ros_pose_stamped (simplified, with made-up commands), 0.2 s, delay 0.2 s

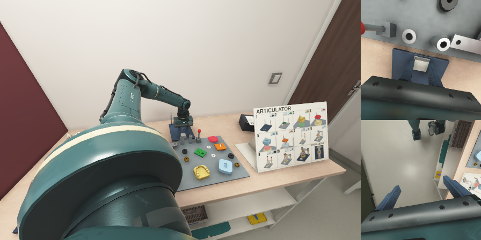R 389 -148 372, 0 0 -100, 0 100 0, 110. L 387 581 32, 0 0 -100, -94 33 0, 33. Base. Head 60 32. Camera 74 77 513, 42 73 -53, 86 -50 0
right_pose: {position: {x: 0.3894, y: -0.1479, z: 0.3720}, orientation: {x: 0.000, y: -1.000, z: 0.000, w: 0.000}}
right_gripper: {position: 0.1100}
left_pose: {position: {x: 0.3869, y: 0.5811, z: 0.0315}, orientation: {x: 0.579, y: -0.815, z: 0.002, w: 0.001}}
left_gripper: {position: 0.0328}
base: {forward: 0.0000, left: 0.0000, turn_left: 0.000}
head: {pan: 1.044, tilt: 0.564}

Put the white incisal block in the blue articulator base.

left_pose: {position: {x: 0.3870, y: 0.5811, z: 0.0304}, orientation: {x: 0.579, y: -0.815, z: 0.002, w: 0.001}}
left_gripper: {position: 0.0448}
base: {forward: 0.0001, left: 0.0000, turn_left: 0.000}
head: {pan: 1.042, tilt: 0.564}
